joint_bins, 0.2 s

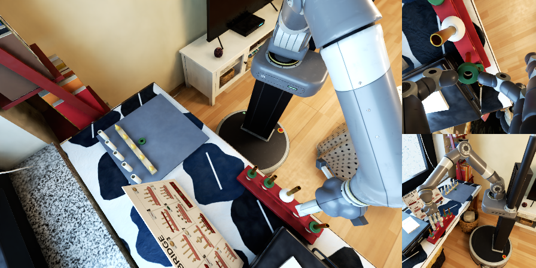R joints -2 42 45 97 -53 65 -96, 534 323 210, 1 0 -100, -75 66 0, 29, tips 0 -29 158, 30 99 175, 0 24 160, -30 97 176. Torso joints 787. Base. Camera 792 99 831, -39 -30 -87, -55 83 -4

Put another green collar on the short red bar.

126 133 125 129 126 121 133 24 128 128 128 128 128 128 128 128 128 128 128 128 128 128 128 128
